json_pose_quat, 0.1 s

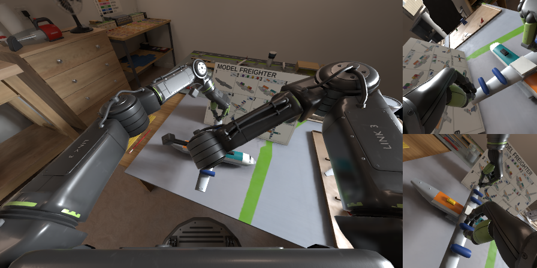R 355 -28 108, -1 0 -100, 95 -31 -1, 11, tips 15 34 124, 24 59 126, 6 60 125, -10 42 56, -22 41 51. L 557 -79 115, 1 0 -100, 25 97 0, 0, tips 15 -42 123, 24 -51 125, 6 -50 125, -10 -42 60, -21 -41 54. Base. Head 0 49. Camera 101 0 533, 65 0 -76, 0 -100 0
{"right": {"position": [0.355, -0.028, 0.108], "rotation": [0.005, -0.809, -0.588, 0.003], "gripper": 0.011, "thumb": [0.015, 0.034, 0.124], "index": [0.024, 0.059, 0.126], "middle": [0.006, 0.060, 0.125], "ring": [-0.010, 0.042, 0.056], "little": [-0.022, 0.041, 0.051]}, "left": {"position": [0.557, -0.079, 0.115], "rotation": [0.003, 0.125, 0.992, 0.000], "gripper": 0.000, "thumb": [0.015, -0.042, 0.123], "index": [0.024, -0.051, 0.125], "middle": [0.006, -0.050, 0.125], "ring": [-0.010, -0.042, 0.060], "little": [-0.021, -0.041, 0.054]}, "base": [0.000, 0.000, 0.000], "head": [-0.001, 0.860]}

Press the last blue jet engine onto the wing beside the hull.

{"right": {"rotation": [0.005, -0.809, -0.588, 0.004], "gripper": 0.000, "thumb": [0.017, 0.047, 0.120], "index": [0.023, 0.051, 0.124], "middle": [0.006, 0.054, 0.123], "little": [-0.021, 0.041, 0.052]}, "left": {"thumb": [0.015, -0.044, 0.122], "index": [0.023, -0.048, 0.124], "middle": [0.005, -0.049, 0.124]}}
